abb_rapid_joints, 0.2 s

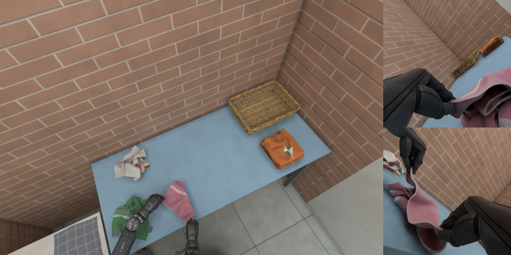R joints -6 1 -61 101 -75 -64 75, 379 76 57, 61 -1 -79, 79 -2 61, 0, tips 13 32 105, 17 41 105, 5 42 107, -10 39 102, -23 40 92. L joints -2 48 -18 101 -63 21 103, 500 223 92, 49 -41 -77, -58 50 -64, 0, tips 13 -32 105, 19 -42 105, 5 -41 107, -10 -38 102, -23 -40 92. Torso joints 777. Base. Camera 190 -17 1328, 53 4 -85, -5 -100 -7
T_ROB_R: MoveAbsJ [-6.3,1.2,-61.0,100.5,-74.7,-64.4,75.5], vmax, fine, tool0;
T_ROB_R: g_MoveTo 0.0;
T_ROB_R: Set_thumb [12.7,32.2,104.9];
T_ROB_R: Set_index [17.4,40.6,105.0];
T_ROB_R: Set_middle [5.0,42.0,107.0];
T_ROB_R: Set_ring [-10.4,38.5,102.5];
T_ROB_R: Set_little [-22.8,39.6,91.9];
T_ROB_L: MoveAbsJ [-2.3,47.7,-17.9,100.7,-62.7,20.7,102.9], vmax, fine, tool0;
T_ROB_L: g_MoveTo 0.0;
T_ROB_L: Set_thumb [12.7,-31.6,105.2];
T_ROB_L: Set_index [18.6,-41.6,105.4];
T_ROB_L: Set_middle [5.4,-40.8,106.9];
T_ROB_L: Set_ring [-10.4,-37.8,102.0];
T_ROB_L: Set_little [-22.7,-39.9,91.8];
Set_torso [777.3];
Set_base [0.0,0.0,0.0];

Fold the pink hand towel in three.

T_ROB_R: MoveAbsJ [-6.3,1.6,-60.7,102.3,-73.5,-64.1,73.6], vmax, fine, tool0;
T_ROB_R: Set_thumb [16.6,61.5,89.9];
T_ROB_R: Set_index [16.1,25.8,98.0];
T_ROB_R: Set_middle [4.1,29.9,100.2];
T_ROB_R: Set_ring [-10.4,38.9,102.4];
T_ROB_L: MoveAbsJ [-2.0,48.9,-18.4,101.7,-62.9,19.8,104.3], vmax, fine, tool0;
T_ROB_L: Set_thumb [16.3,-61.5,90.5];
T_ROB_L: Set_index [15.6,-25.8,97.7];
T_ROB_L: Set_middle [4.0,-30.0,101.0];
T_ROB_L: Set_little [-23.5,-40.4,91.8];
Set_base [-0.1,0.1,0.0];
